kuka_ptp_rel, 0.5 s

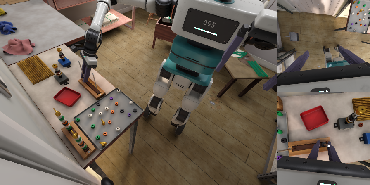R joints 66 86 -85 107 -117 59 59, 445 -510 48, 33 -18 -93, -49 -87 0, 31. L joints 131 37 -95 99 126 -104 65, 380 159 393, 0 0 -100, 0 -100 0, 128. Torso joints 393. Base. Camera 802 9 667, -56 -25 -79, -49 87 8

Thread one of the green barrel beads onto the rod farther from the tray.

R: PTP_REL {A1 2.44, A2 -1.35, A3 0.73, A4 14.81, A5 -4.68, A6 10.45, A7 14.05}
L: PTP_REL {A1 -0.15, A2 0.05, A3 -0.08, A4 0.20, A5 -0.13, A6 0.20, A7 0.05}
SET_torso({t1 1.7})
